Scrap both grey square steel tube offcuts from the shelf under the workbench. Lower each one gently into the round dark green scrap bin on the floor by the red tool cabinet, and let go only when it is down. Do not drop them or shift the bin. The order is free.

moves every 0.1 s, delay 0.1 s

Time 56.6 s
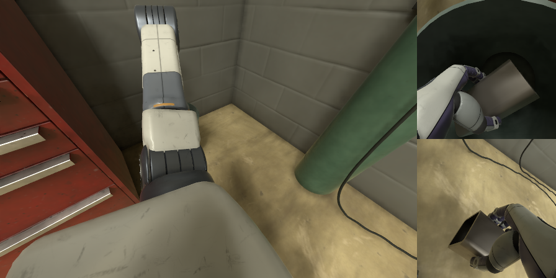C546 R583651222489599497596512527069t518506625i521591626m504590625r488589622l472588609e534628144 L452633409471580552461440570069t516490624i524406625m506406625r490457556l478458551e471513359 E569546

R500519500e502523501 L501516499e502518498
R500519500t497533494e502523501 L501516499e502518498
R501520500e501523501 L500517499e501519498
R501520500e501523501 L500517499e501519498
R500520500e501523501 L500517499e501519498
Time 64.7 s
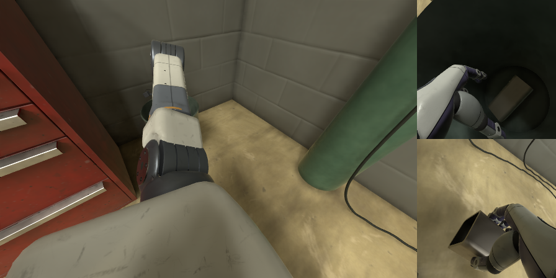C546 R583648223489599498596512527069t517507624i522591626m504591625r488590622l472590609e535628146 L448630414488597522452475584096t515512623i523394624m506393625r490460566l479461560e471532366 E569546

R500475500e501477501 L500478500e500477500
R500474500e501477501 L500477500e500476500
R500473500e501477501 L499476500e500476500
R501475500e501477501 L499478500e500477500
R501475500e501477501 L500477501e500477500
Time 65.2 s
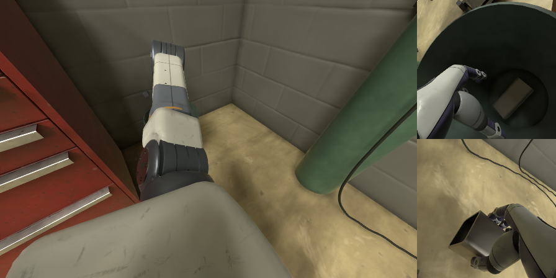C546 R583647223488599498596512527069t517507624i522591626m504591625r488590622l472590609e535628146 L448630414488597522452475584096t515512623i523394624m506393625r490460566l479461560e471532366 E569546

R500474500e502477501 L500477500e500476500
R500473500e501477501 L500476500e500476500
R500473500e501477501 L500476500e500476500
R500475500e501477501 L500478500e500477500
R500474500e501478501 L500477500e500477500
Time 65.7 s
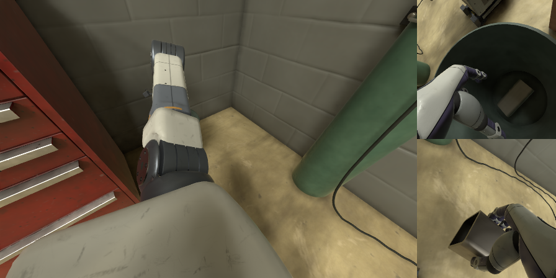C546 R583647222489599498596512527069t517507624i522591626m504591625r488590622l472590609e535628146 L448629414488597522452475584096t515512623i523394624m506393625r490460566l479461560e471532366 E569546

R500475500e501478501 L500478500e500477500
R500474500e501478501 L500478500e500477500
R500476500e501477500 L500479500e500478500
R500474500e502477501 L499477500e500476500
R500475500e501478501 L500477500e500477500
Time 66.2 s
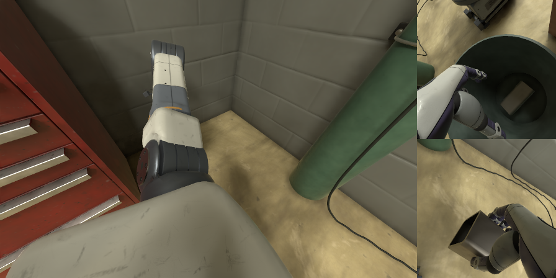C546 R583647222489599498596512527069t517507624i522591626m504591625r488590622l472590609e535628146 L448630414488597522452475584096t515512623i523394624m506393625r490460566l479461560e471532366 E569546

R500475500t500533495i499481500m499490500l501501500e501478501 L500478500e500477500
R500475500e501478501 L500479500e500478500
R500475500e501477501 L499479500e500478500
R500474500m500490499l500498501e501477501 L499477500e500477500
R500474500e501477501 L500477500e500476500
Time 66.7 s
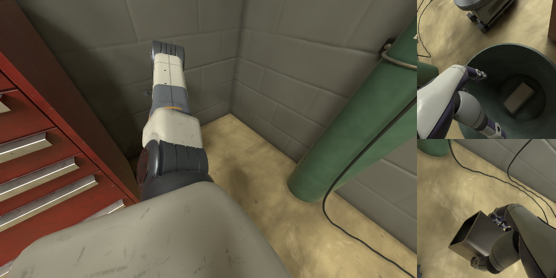C546 R583648222488599498596512527069t517507624i521591626m503591626r488590622l473591609e535628146 L448630414488597522452475584096t515512623i523394624m506393625r490460566l479461560e471532366 E569546

R500475500e501477501 L500478500e500477500
R500479500e500477499 L500482500e499480500
R500484500e499480499 L500487500e498484500
R500489500e499488499 L500492500
hold
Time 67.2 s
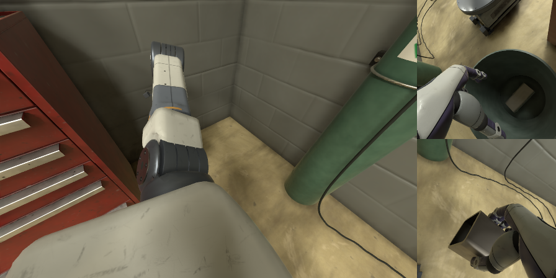C546 R583649222488599498596512527069t517507624i521591626m503591626r488590622l473589609e535628145 L448631414488597522452475584096t515512623i523394624m506393625r490460566l479461560e470533366 E569546

hold
L501499498
L508500488500498500500
L517502476500496500500
Rt499533495l500501500 L525503464501494500500
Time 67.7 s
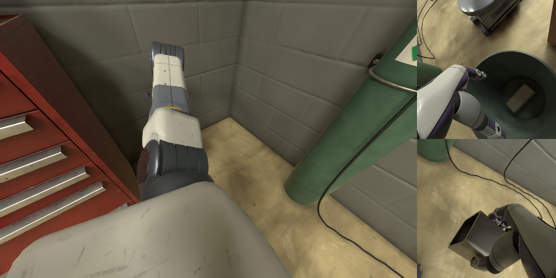C546 R583649222489599498596512527069t517507624i521591626m503591626r488590622l473589609e535628145 L449632413488597521452475584096t515512623i523394624m506393625r490460566l479461560e471532366 E569546

L530505457500493500500
L533507454500493499500e519470491
Rm501490499l500499500 L535509454499493499500
L537511454499492499500
Rl500498501 L537512455499492499500
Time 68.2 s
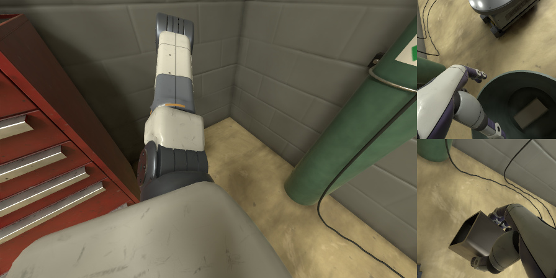C546 R583649222488599497596512527069t516507624i521591626m503591626r488590622l473590609e535628145 L463635393486597521443475578096t515512623i523394624m506393625r490460566l479461560e480517362 E569546

L538514457499492499500
L538515458499493499500
L539516459499492499500e504499500
L540517460499492499500
L540518461498492499500
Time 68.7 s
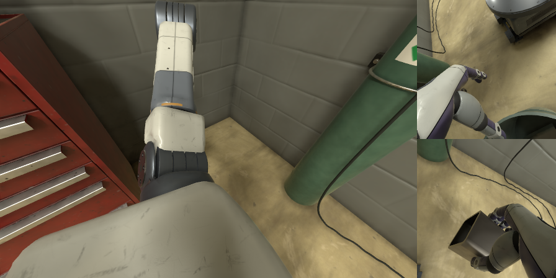C546 R583649223489599498596512527069t516507624i521591626m504591626r488590622l473590609e535628145 L482642371484597518433476570096t515512623i523394624m506393625r490460566l479461560e482512360 E569546

L541519462498492498500
L541519463498491498500
Rl501499500 L541519464498490498500
L542518463498490498500
L543517462499489497500
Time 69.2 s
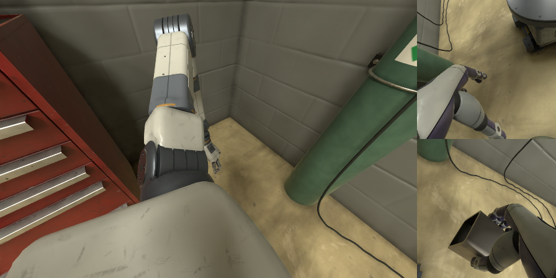C546 R583649223488599498596512527069t516507624i521591626m504591626r488590622l473589609e535628145 L502651352483598513423479560096t515512623i523394624m506393625r490460566l479461560e480519363 E569546

L542514462499489497500
Rm500490499l500497501 L543513462498488497500
L542511461498487497500
L542508459498485496500
L541504459499485496500e452597479
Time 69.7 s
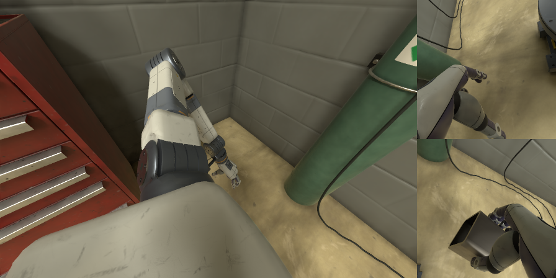C546 R583649222488599498596512527069t516507624i521591626m504591626r488590622l473589609e534628145 L523659333484599507412483544096t515512623i523394624m506393625r490460566l479461560e466542367 E569546

L541501458499485496500
Rl501499500 L540498456500484497500
L537495454500483497500
L536491454500483497500
Rr500496500l500498501 L535489454500483496500
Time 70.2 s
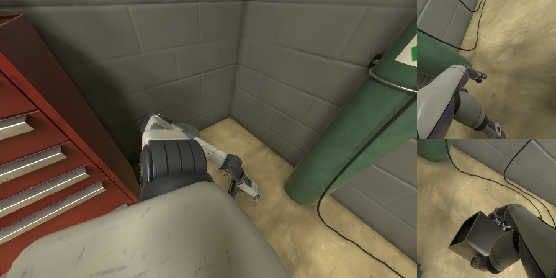C546 R583650222488599498596512527069t516507624i521591626m504591626r488590622l473589609e535628145 L542659312489599502402489519096t515512623i523394624m506393625r490460566l479461560e452590352 E569546

L533486454500482496500
L531485455501483497500
Rl500499500 L526484460501485498500
L521486466501488498500
L512491479500492498500
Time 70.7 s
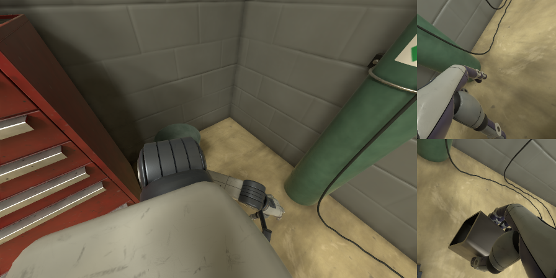C546 R583650222488599497596512527069t516506624i521591626m504591626r488590622l473589609e534628145 L558653290494600500401494490096t515512623i523394624m506393625r490460566l479461560e466621327 E569546

L505497492500497499500
L500500499
hold
hold
B499500501
B499500504
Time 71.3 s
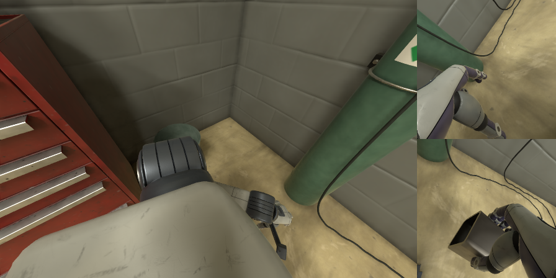C546 R583650222488599498596512527069t516506624i521590626m504590626r488590622l473588609e534628145 L561650285495600499402495483096t515512623i523394624m506393625r490460566l479461560e470626320 E569546

B500500508
B500500513
B500500517
B500500521
B500500525
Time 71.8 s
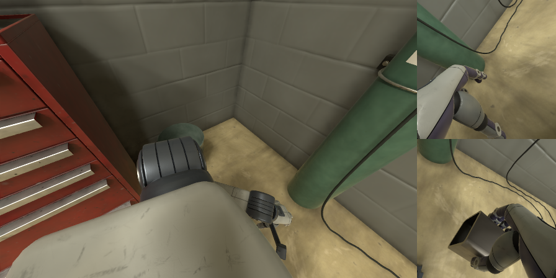C546 R583650222488599498596512527069t516506624i521590626m504590626r488590622l473588609e535628145 L561650285495600499401495483096t515512623i523394624m506393625r490460566l479461560e470626320 E569546

B500500530
B500500534
B500500538
B500500542
B500500546
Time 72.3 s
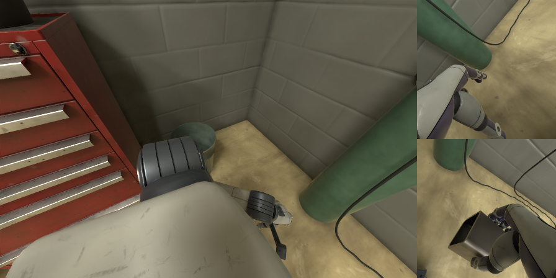C546 R583650222488599497596512527069t516506624i521590626m504590626r488590622l473588609e534628145 L561650285495600499401495483096t515512623i523394624m506393625r490460566l479461560e470626320 E569546

B500500550
B500500553
B500500557
B500500560
B500500563
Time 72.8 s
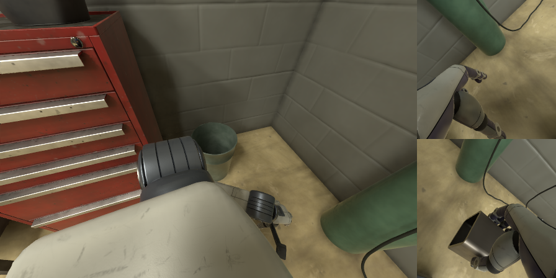C546 R583650222488599497596512527069t516506624i521590626m504590626r488590622l473588609e535628145 L561650285495600499401495483096t515512623i523394624m506393625r490460566l479461560e470626320 E569546

B500500566
B500500569
B500500571
B500500575
B500500577
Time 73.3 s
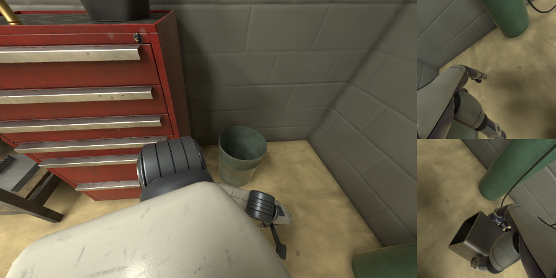C546 R583650223488599497596512527069t516506624i521590626m504590626r488590622l473588609e535628145 L561650285495600499401495483096t515512623i523394624m506393625r490460566l479461560e470626320 E569546

B500500578
B500500580
B500500582
B500500584
B500500584
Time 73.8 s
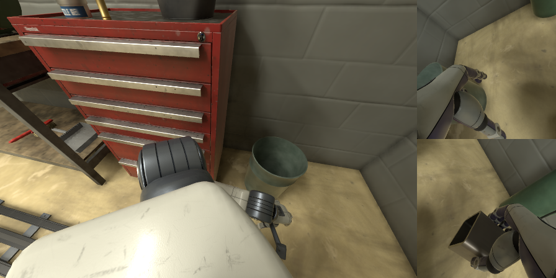C546 R583650223488599497596512527069t516506624i521590626m504590626r488590622l473588609e535628145 L561650285495600499401495483096t515512623i523394624m506393625r490460566l479461560e470626320 E569546

B500500587
B500500588
B500500589
B500500588
B500500588
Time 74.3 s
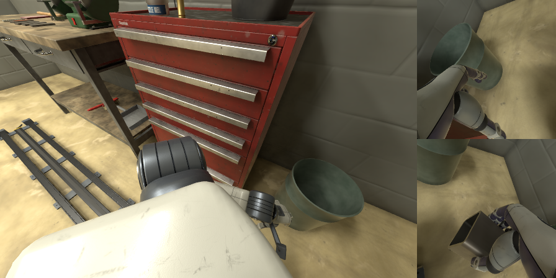C546 R583650222488599497596512527069t516506624i521590626m504590626r488590622l473588609e535628145 L561650285495600499401495483096t515512623i523394624m506393625r490460566l479461560e470626320 E569546

B500500589
B500500588
B500500589
B500500588
B500501586
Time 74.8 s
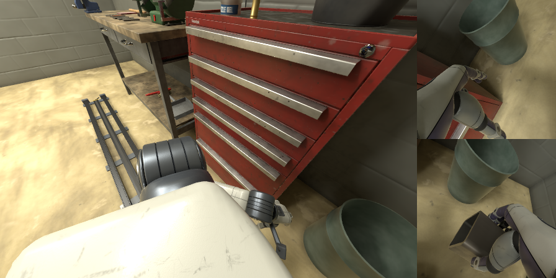C546 R583650222488599497596512527069t516506624i521590626m504590626r488590622l473589609e535628145 L561650285495600499401495483096t515512623i523394624m506393625r490460566l479461560e470626320 E569546

B500501586
B500500585
B500500585
B500500583
B500500580
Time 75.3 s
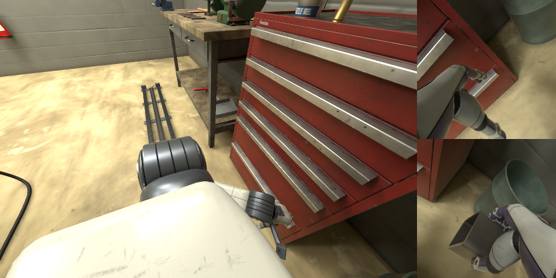C546 R583650223488599497596512527069t516506624i521590626m504590626r488590622l473589609e535628145 L561650285495600499401495483096t515512623i523394624m506393625r490460566l479461560e470626320 E569546

B500500577
B500500576
Rr500497499l499501500 B500500574
B500500571
B500500568
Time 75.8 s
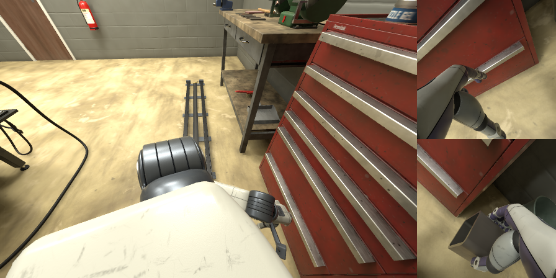C546 R583650222488599497596512527069t516506624i521591626m504590626r488590622l473589609e535628145 L561650285495600499401495483096t515512623i523394624m506393625r490460566l479461560e470626320 E569546

Rr500495500l500499500 B500500565
B500500563
B500500560
Rl500498501 B500500556
B500500552
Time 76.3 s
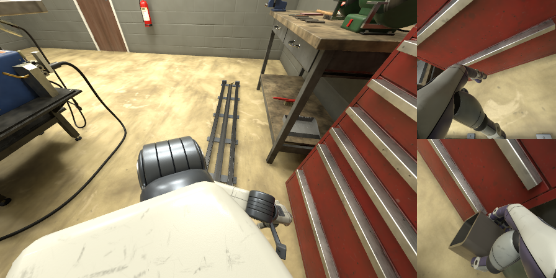C546 R583650222488599497596512527069t516506624i521591626m504590626r488590621l472590609e535628145 L561650285495600499401495483096t515512623i523394624m506393625r490460566l479461560e470626320 E569546

B500500548
Rl501500500 B500500545
B500500540
B500500537
B500500533
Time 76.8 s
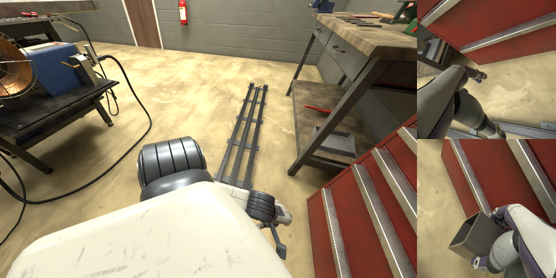C546 R583650222488599497596512527069t516506624i521591626m504590626r488590621l473590609e535628145 L561650285495600499401495483096t515512623i523394624m506393625r490460566l479461560e470626320 E569546

B500500529
B500500525
B500500520
B500500515
B500500511
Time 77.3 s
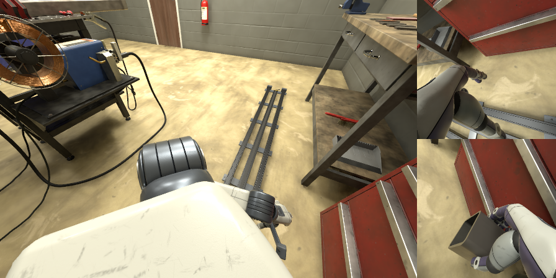C546 R583650222488599497596512527069t516506624i521591626m504590626r488590621l473590609e535628145 L561650285495600499401495483096t515512623i523394624m506393625r490460566l479461560e470626320 E569546

B500500507
hold
hold
hold
E495500
E481500
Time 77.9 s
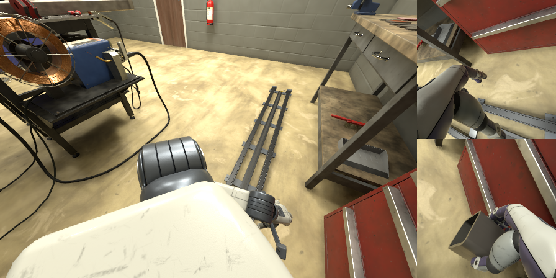C546 R583649222488599498596512527069t516506624i521591626m504590626r488590621l473590609e534628145 L561650285495600499401495483096t515512623i523394624m506393625r490460566l479461560e470626320 E569546

E458500
E432500
E405500
E381500
E360500
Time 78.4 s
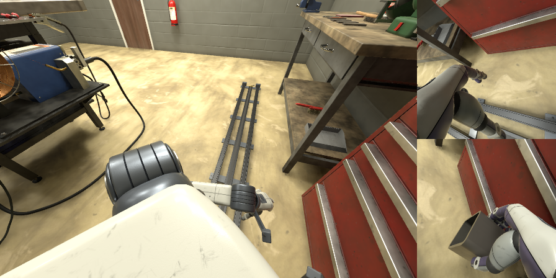C546 R582649243489599495586512549069t516506624i521591626m504590626r488590621l473590609e554628156 L546650298496600498409495460096t515512623i523394624m506393625r490460566l479461560e449626310 E555546

E343500
Ri501481500l499499500 E330500
E323500
E321500
Rl500497501 E324500
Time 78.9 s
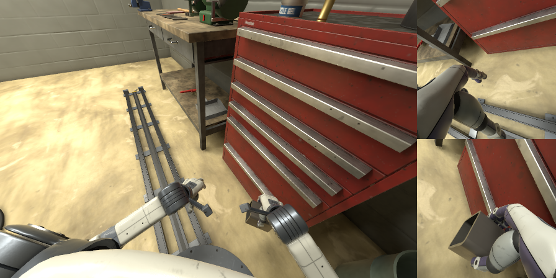C546 R546649299497599489522512597069t516506624i522591626m504590626r488590621l472590609e591628219 L481650309498600496468495405096t515512623i523394624m506393625r490460566l479461560e407626246 E507546

E333500
E346500
E364500
E386500
E411500
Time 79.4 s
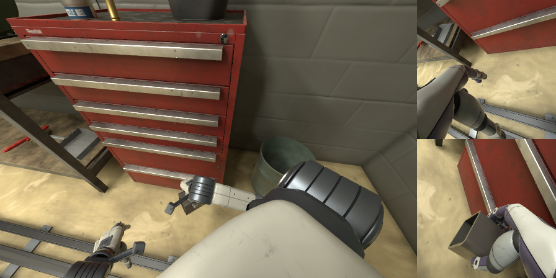C546 R476649309507599490439512578069t516506624i522590626m504590626r488590621l472589609e566628293 L427650265502600496553495415096t515512623i523394624m506393625r490460566l479461560e429626167 E457546

E438500
hold
hold
hold
hold
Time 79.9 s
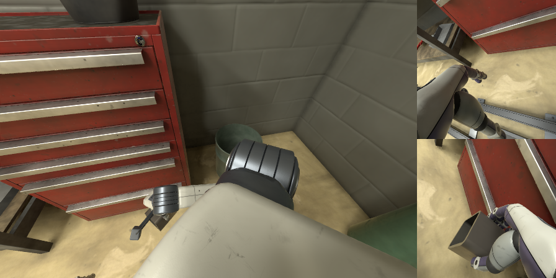C546 R452649296509599493417512554069t516506624i522590626m504590626r488590621l472589609e542628311 L420650238504600497578495437096t515512623i523394624m506393625r490460566l479461560e454626147 E438546

Ri499482499l501498500
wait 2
R506503502500496500500
R513509504500493500500
R520515506500489500500
R523518507499486501500
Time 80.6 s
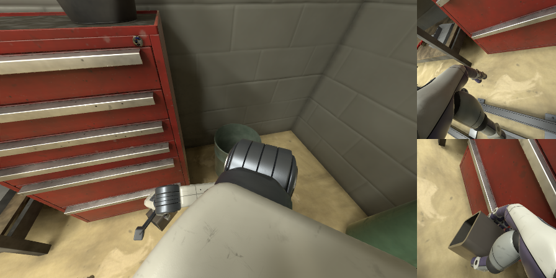C546 R454652297510599494414512550069t516506624i521590626m504590626r488590621l473589609e545626313 L420650238504600497578495438096t515512623i523394624m506393625r490460566l479461560e454626147 E437546

R528521510499483501500
R533523512498482500500
R536522514498481499500
R537519515498480499500
R538515518498479499500
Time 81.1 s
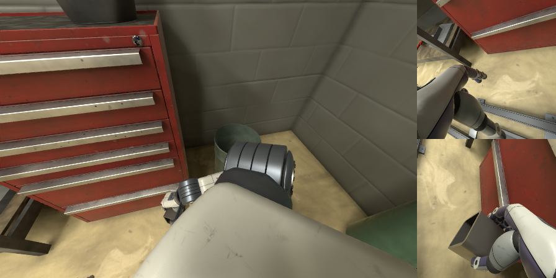C546 R468663301512599494404513524069t516506624i521590626m504590626r488590621l473589609e564610327 L420650238504600497578495438096t515512623i523394624m506393625r490460566l479461560e454626146 E437546

R539510521498479498500e511435545
R539503526499480498500e499428547
R540497529499481497500e490420547
R540489533499482496500e474408548
R538482536499484496500
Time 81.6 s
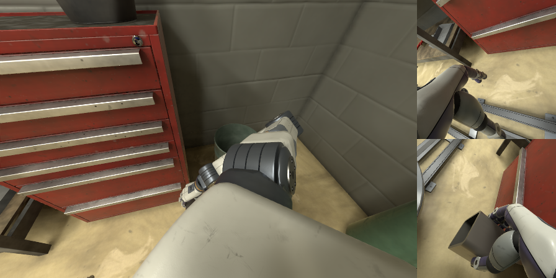C546 R487668312516599497402516489069t516506624i521590626m504590626r488590621l473589609e569577348 L420650238504600497578495438096t515512623i523394624m506393625r490460566l479461560e454626146 E437546

R533475537500487496500r500495500l501497501
R532470538500490496500
R530466542500493496500
R529465545500496497500
R525466544500498498500
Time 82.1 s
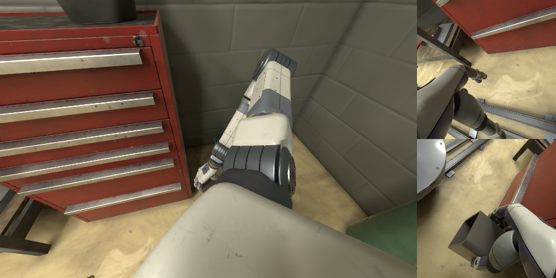C546 R505657331522597500407521469069t516506624i521590626m504590626r487590621l473589609e550534361 L420650238504600497578495438096t515512623i523394624m506393625r490460566l479461560e454626146 E437546

R524467545501499499500
R523468546501500499500
R523470547501502500500e494469486
R523472550501503501500e495478489
R523474551501504503500e499486492
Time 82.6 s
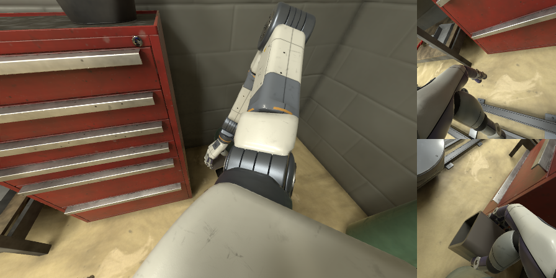C546 R517643353523597500408522468069t516506624i521590626m504590626r487590621l473589609e547512354 L420650238504600497578495438096t515512623i523394624m506393625r490460566l479461560e454626146 E437546

R522478552501504503500
R522481552500505504500
R523485554501505505500
R524488554501506506500
R524492554501506506500
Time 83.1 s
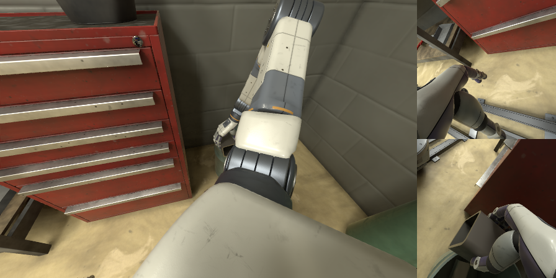C546 R528634379517599499404516475069t516506624i521590626m504590626r487590621l473589609e549510352 L420651238504600497578495438096t515512623i523394624m506393625r490460566l479461560e454626146 E437546

R524495553501507507500
R522499547501506507500
R520500541501505506500l500498501
R516501534501504505500
R513500528502504504500
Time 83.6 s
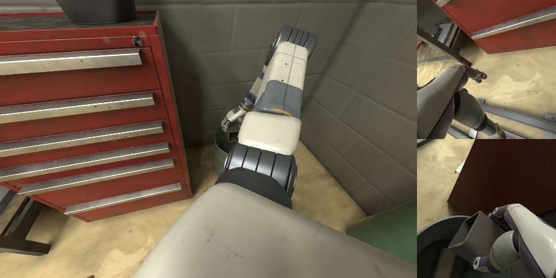C546 R538633403505600499401505485069t516506624i521590626m504590626r487590622l473589609e555525356 L420650238504600497578495438096t515512623i523394624m506393625r490460566l479461560e454626146 E437546

R507499516t500534495l501500500
R502497507
hold
R500496500
hold
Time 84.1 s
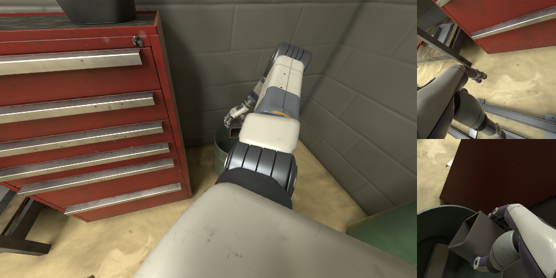C546 R542634410501600500401501489069t516506625i521590626m504590626r487590622l473589609e557532357 L420651238504600497578495438096t515512623i523394624m506393625r490460566l479461560e454626146 E437546

R500497500 L500501500
R500501500l499500500e499503500 L500505500e500506500
R500507500e499509500 L500511499e500512500
R500514499e499515500 L500517499e500518500
R500518500e499520500 L500521499e500521500
R500523500e500525500 L500527500e501523499
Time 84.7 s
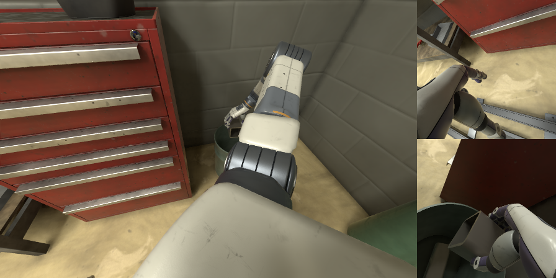C546 R542634410501600500401501489069t516506625i521590626m504590626r487590622l473589609e556532357 L420651238504600497578495438096t515512623i523394624m506393625r490460566l479461560e454626146 E437546

R500525500e501526500 L500529500e501523499
R500523499e500524500 L500527500e501523499
R500519500e499521500 L500523499e500523500
R500518500e499521500 L500523499e500524500
R499519500e500522500 L500523500e500524500
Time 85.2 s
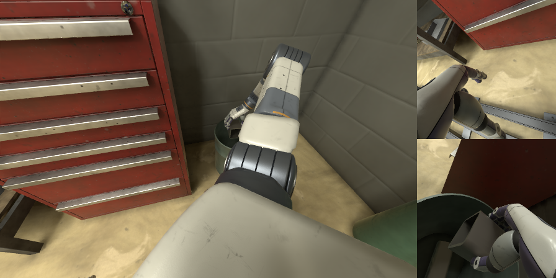C546 R542636410501600500401501489069t516506625i521590626m504590626r487590622l473589609e557533358 L420652238503600497578495438096t515512623i523394624m506393625r490460566l479461560e455626146 E437546

R500520499e500521500 L500524500e500523500
R500520499e500522500 L500524500e500523500
R500520500e500522500 L500524499e500523500
R499519500e499522500 L500523500e500524500
R500519500e499521500 L500522500e500523500
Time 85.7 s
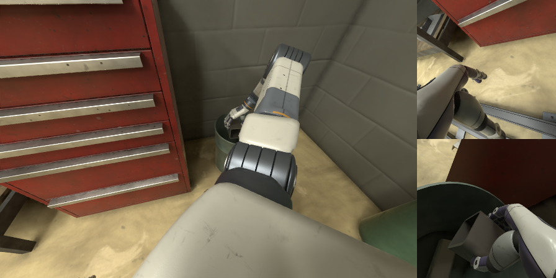C546 R542636410501600500401501489069t516506625i521590626m504590626r487590622l473589609e557533358 L420652238504600497578495438096t515512623i523394624m506393625r490460566l479461560e455626146 E437546

R500518500e499520500 L500521500e500523500
R500518500e500521500 L500522500e500523500
R500519500e500522500 L500524500e500523500
R500519500e500521500 L500523500e500523500
R500518500e499521500 L500522499e500523500
